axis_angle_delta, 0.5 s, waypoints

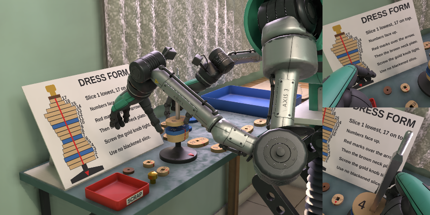R 418 96 126, -1 39 -92, 100 1 0, 37, tips 16 10 124, 15 77 125, 6 45 62, -10 43 56, -22 41 51. L 372 312 172, 0 -39 -92, -100 -1 0, 96, tips 15 12 123, 21 -106 124, 4 -106 125, -13 -107 122, -28 -104 102. Camera -295 1054 496, 60 -75 -27, -78 -62 -2

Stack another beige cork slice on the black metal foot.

right position: 0.0 0.0 -1.6; rotation: 0.58 -0.76 -0.29 0.1; gripper: 2.2; thumb: 0.0 0.6 0.0; index: 0.0 -0.6 -0.1; middle: 0.0 -0.1 0.1; ring: -0.1 0.0 0.0; little: 0.1 -0.1 0.1
left position: 0.0 0.0 0.1
